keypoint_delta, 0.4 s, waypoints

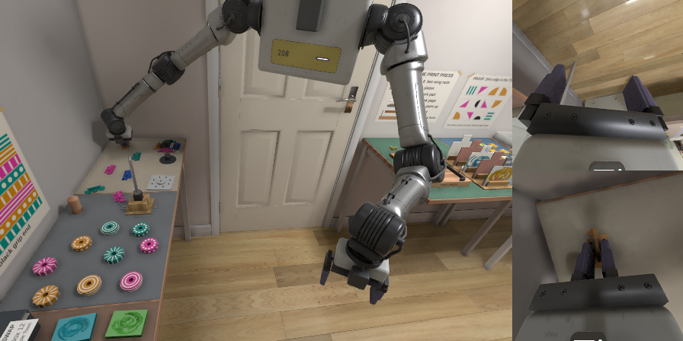R -587 620 1096, -8 87 49, 99 0 17, 14. L 240 495 319, 0 100 0, 93 0 -37, 94. Base. Camera 645, 4 56 83, 100 -8 0

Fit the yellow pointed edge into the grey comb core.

R500501500513500503486500499 L500500500 B500500500
